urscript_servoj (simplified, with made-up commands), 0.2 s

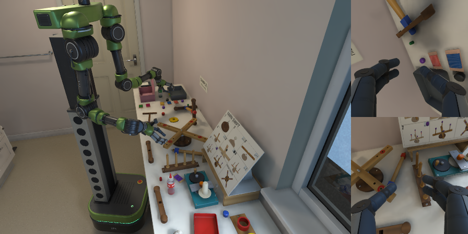R joints 24 -19 112 60 -86 34, 469 -221 211, 75 16 -64, 21 -98 0, 49, tips 0 -34 146, 12 32 146, -12 32 146. L joints 54 -2 99 -4 -78 -59, 414 572 170, 74 16 -65, -67 27 -69, 38, tips 0 28 145, 12 -27 147, -12 -27 146. Torso joints 837. Base. Camera 665 -1276 996, -10 85 -51, 99 10 -2
right: servoj([0.4213, -0.3305, 1.9614, 1.0503, -1.5071, 0.6013])
right: rq_move(156)
right: set_thumb([0.000, -0.034, 0.146])
right: set_index([0.012, 0.032, 0.146])
right: set_middle([-0.012, 0.032, 0.146])
left: servoj([0.9420, -0.0419, 1.7303, -0.0640, -1.3641, -1.0223])
left: rq_move(178)
left: set_thumb([0.000, 0.028, 0.145])
left: set_index([0.012, -0.027, 0.147])
left: set_middle([-0.012, -0.027, 0.146])
set_torso([0.837])
set_base([0.000, 0.000, 0.0000])

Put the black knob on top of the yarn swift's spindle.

left: servoj([0.9553, 0.0459, 1.6089, -0.2018, -1.3342, -1.2600])
left: rq_move(177)
left: set_index([0.012, -0.026, 0.147])
left: set_middle([-0.012, -0.028, 0.146])
set_base([0.000, 0.000, -0.0002])
